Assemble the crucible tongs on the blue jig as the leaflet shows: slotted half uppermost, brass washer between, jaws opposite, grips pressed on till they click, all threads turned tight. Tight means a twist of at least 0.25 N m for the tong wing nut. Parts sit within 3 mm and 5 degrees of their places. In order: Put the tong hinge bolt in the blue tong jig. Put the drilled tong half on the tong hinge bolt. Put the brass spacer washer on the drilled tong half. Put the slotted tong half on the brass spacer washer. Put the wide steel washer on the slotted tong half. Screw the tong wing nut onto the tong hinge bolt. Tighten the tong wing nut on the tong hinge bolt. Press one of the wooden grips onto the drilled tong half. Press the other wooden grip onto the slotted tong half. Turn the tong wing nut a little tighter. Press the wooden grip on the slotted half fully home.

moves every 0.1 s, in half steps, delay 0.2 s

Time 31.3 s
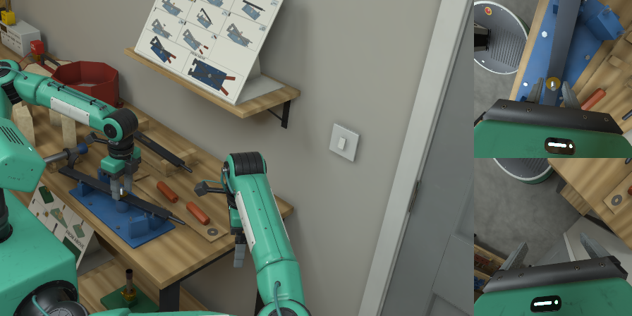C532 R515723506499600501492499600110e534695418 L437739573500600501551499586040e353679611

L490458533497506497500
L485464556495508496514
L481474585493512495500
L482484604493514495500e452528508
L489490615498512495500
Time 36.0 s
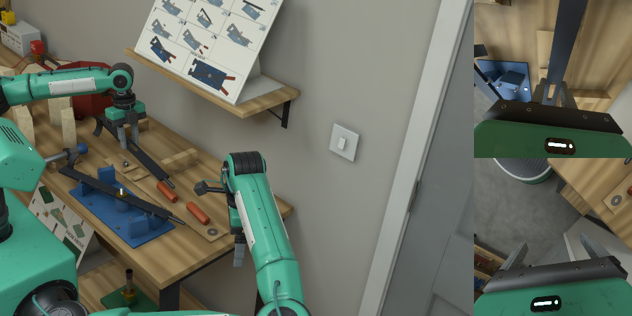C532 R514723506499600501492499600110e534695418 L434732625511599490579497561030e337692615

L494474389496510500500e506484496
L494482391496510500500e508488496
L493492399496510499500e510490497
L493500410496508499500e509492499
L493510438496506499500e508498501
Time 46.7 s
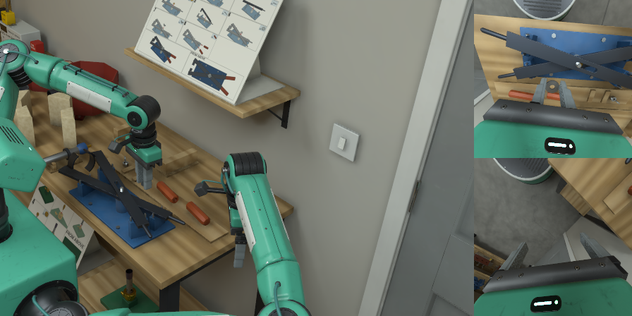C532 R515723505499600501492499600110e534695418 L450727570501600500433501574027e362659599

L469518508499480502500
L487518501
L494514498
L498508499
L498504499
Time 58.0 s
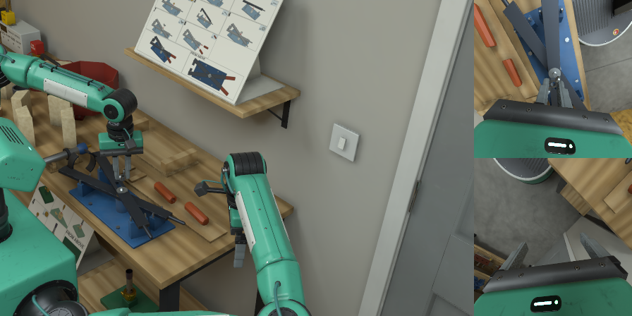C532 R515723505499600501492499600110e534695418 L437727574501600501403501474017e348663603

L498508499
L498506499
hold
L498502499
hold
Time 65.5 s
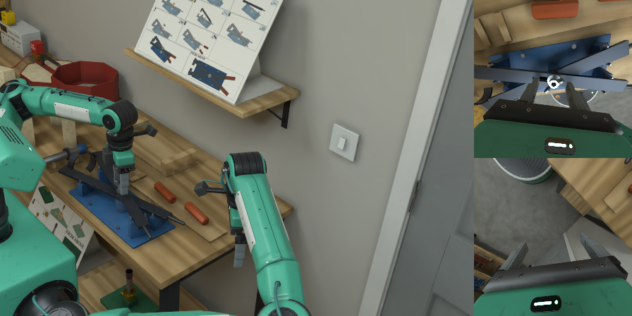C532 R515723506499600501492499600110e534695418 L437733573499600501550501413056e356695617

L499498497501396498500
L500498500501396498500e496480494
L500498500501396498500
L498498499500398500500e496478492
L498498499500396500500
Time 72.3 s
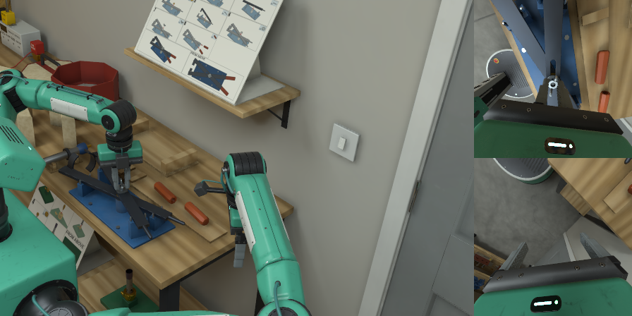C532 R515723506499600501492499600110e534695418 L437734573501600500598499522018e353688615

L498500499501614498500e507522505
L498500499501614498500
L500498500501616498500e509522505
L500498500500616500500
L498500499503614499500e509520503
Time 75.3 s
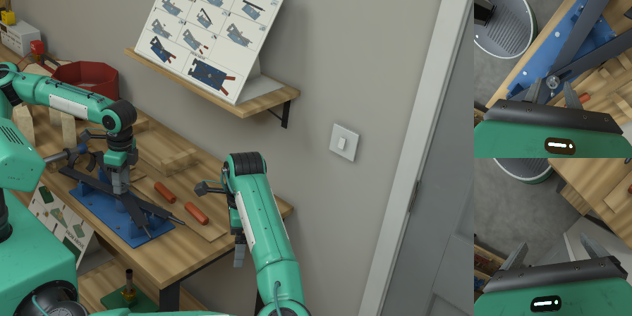C532 R515723506499600501492499600110e534695418 L437734573501600500518500598035e352682612

L498498499500500500500
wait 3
L498498499500536500500e504504501
L498498499500576500500
L498498499500600500500
L498498499500612500500e510524508
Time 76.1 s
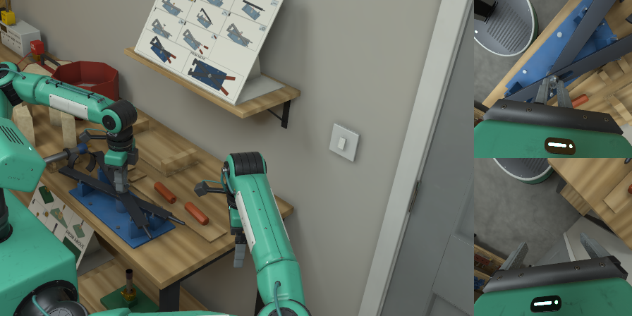C532 R515723506499600501492499600110e534695418 L437734573501600500524500597018e352682612

L498498499500616500500
L498498499500618500500e510524508
L498498499500618500500
L498498499500618500500e511522506
L498498499500620500500
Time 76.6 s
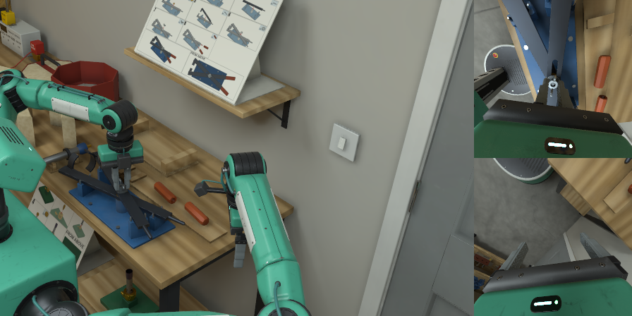C532 R515723506499600501492499600110e534695418 L437734573500600499595500530018e354688615

L498498499500618500500e509520505
L498498499501616498500
L498498499501618498500
L499498502502618501500e509522505
L500498500502614501500
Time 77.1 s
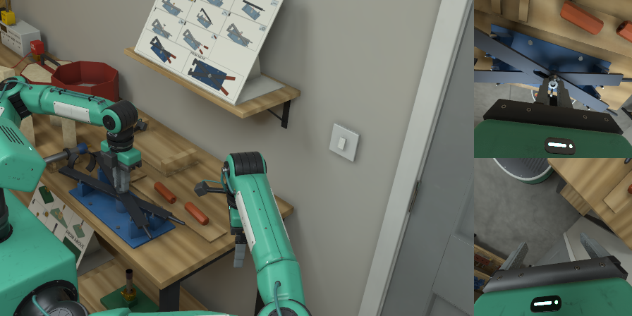C532 R515723506499600501492499600110e534695418 L437734573500600500570500429018e356694616

L500498500500606500500
L500498500500590500538e507516503
L498498499500554500500
L498498499
hold
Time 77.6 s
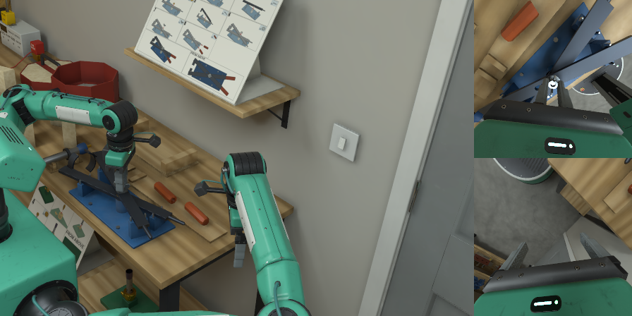C532 R515723506499600501492499600110e534695418 L437734573500600500478500402028e358700617

L498500499501494498500
L498500499501464498500
L498498499500428500500e499488497
L498498499500402500500
L499498497501388498500e493476495
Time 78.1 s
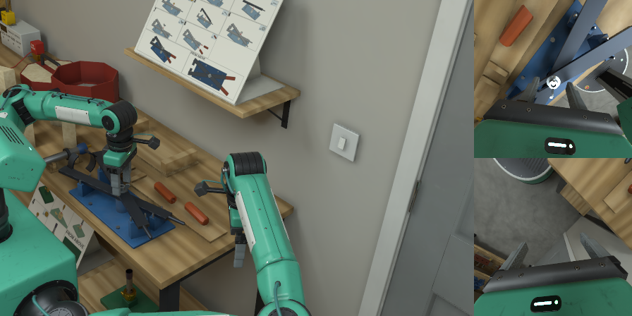C532 R515723506499600501492499600110e534695418 L437734573501600501481501402056e358700618

L499498497501384498500
L498498499500382500500e493478495
L498500499498382499500
L498498499501382498500e493478495
L496498499501382498500
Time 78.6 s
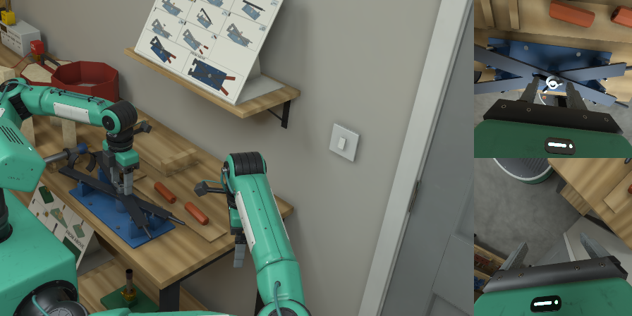C532 R515723506499600501492499600110e534695418 L437734573500600501573500432056e356694616

L498498499500382500500e494476493
L498500499500382500500
L499498497500382500500e496476492
L499498497498384499500
L498496499501384498500e495476492
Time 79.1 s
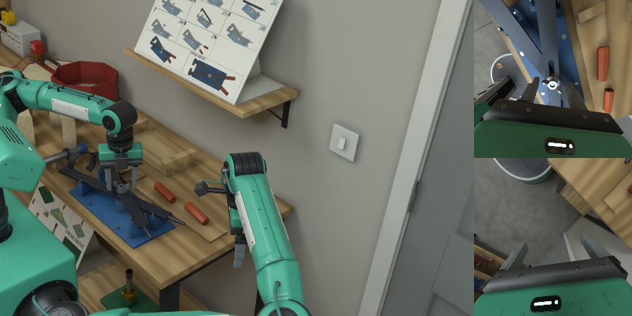C532 R515723506499600501492499600110e534695418 L437734573501600501594499535056e354688615

L497498501500394500500
L499498497500410500460e496478492
L499498497500448500460
L498498499500482500462
hold
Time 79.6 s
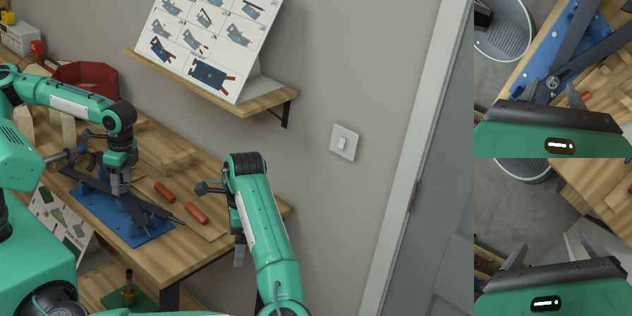C532 R515723506499600501492499600110e534695418 L437734573500600500522500598048e352682612

hold
hold
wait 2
L498500499500538500500
L498498499500576500500
L500498500500600500500e510522508
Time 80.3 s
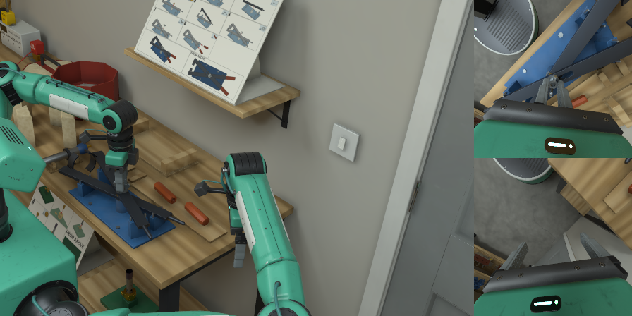C532 R515723506499600501492499600110e534695418 L437734573500600500514500599018e352681612

L498498499500610500500
L498498499503614499500e508522507
L498498499501618498500
L500498500500618500500e508524507
L500498500500618500500
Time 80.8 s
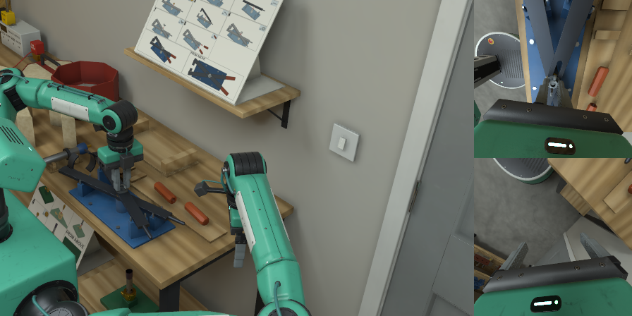C532 R515723506499600501492499600110e534695418 L437734573500600500586500551018e354687614

L500498500502618501500e508522507
L500498500501616498500
L500498500501616498500e506524507
L500498500500616500500
L500498500502620501500e507518505
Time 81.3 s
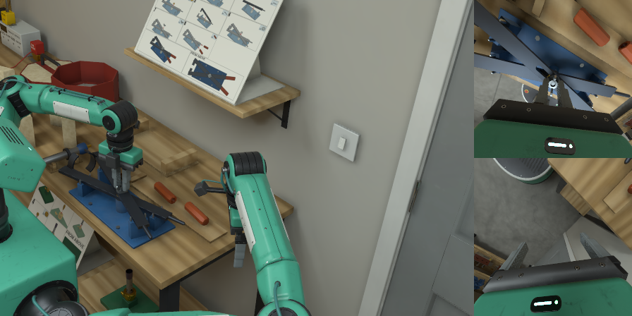C532 R515723506499600501492499600110e534695418 L437734573500600500584500446018e356693616

L500498500502616501500
L500498500501606498500
L500498500500588500538e505516504
L500498500500554500500
hold
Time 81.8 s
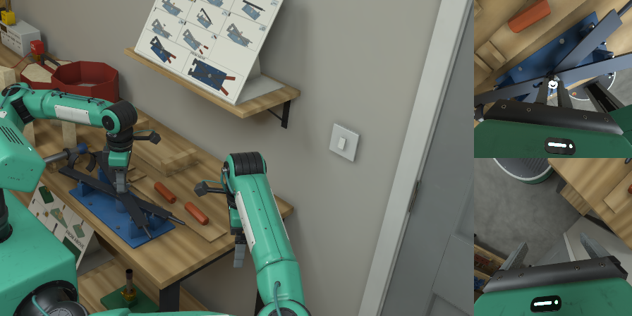C532 R515723506499600501492499600110e534695418 L437734573501600500495500400018e357699617

hold
hold
hold
hold
hold
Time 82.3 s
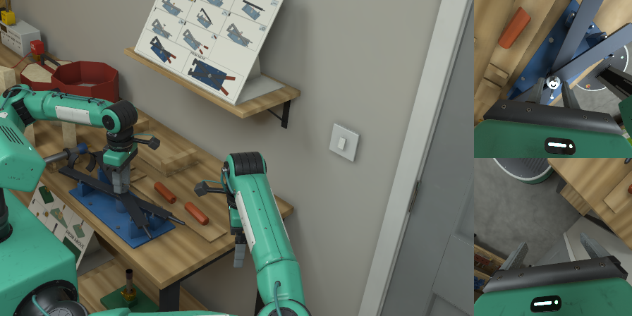C532 R515723506499600501492499600110e534695418 L437734573501600500471500404048e358700618

L496500499501494498500
L498500499501464498500
L498498499500428500500
L498498499500402500500e498478495
L498498499500390500500
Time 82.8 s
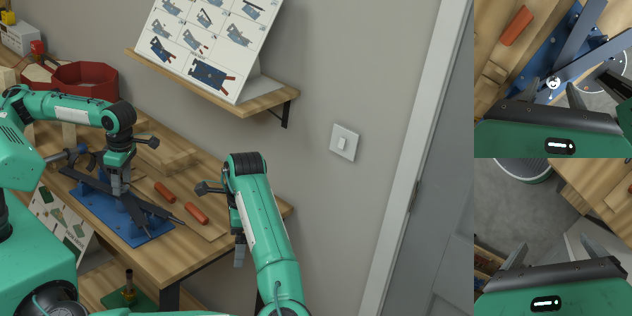C532 R515723506499600501492499600110e534695418 L437734573501600500482501402056e357700618

L498498499500386500500
L498500499500382500500e493482497
L498498499501382498500
L499498497501382498500e494474493
L499498497499382497500
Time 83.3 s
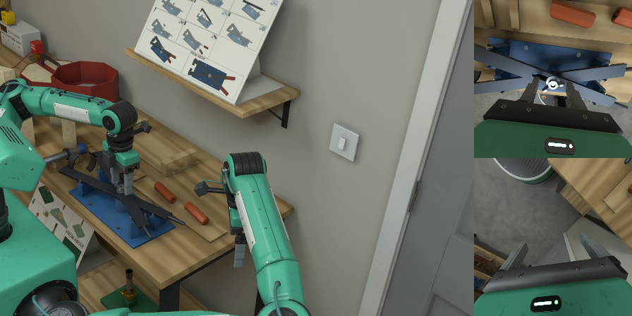C532 R515723506499600501492499600110e534695418 L437734573500600500574500433056e356694616

L498498499498382499500
L496498499500384500500e496478494
L498498499500382500500
L498498499500382500500e495474492
L498500499498386499500
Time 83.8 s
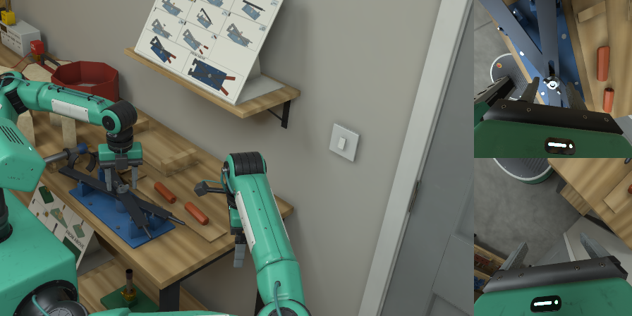C532 R515723506499600501492499600110e534695418 L437734573501600500594499534056e354688615

L498498499500394500500e495476492
L498498499500412500460
L499498497500448500460
L499500497500482500462
L498498499
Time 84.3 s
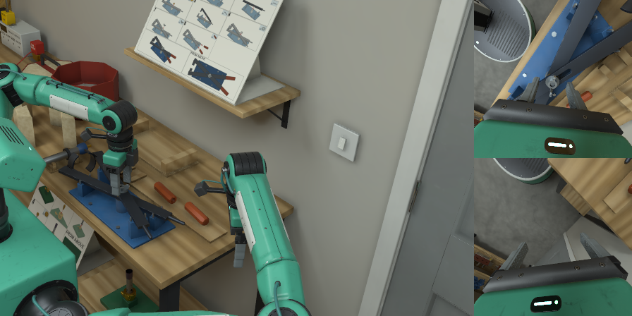C532 R515723506499600501492499600110e534695418 L437734573501600500522500598048e352682612

hold
hold
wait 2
L498498499501534498500
L500498500501572498500e504514506
L500498500500596500500
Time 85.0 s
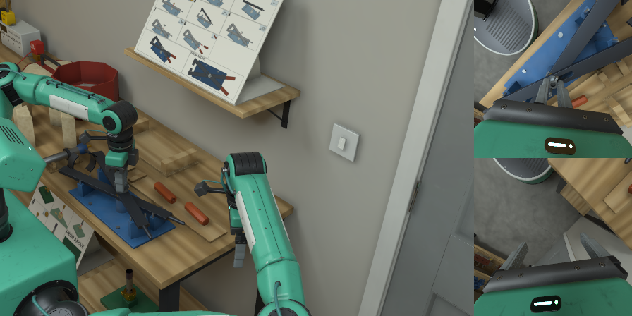C532 R515723506499600501492499600110e534695418 L437734573501600500517500599018e352682612

L500498500502606501500
L500498500503610499500e508524507
L500498500501612498500
L500498500501612498500e506522507
L500498500502612501500
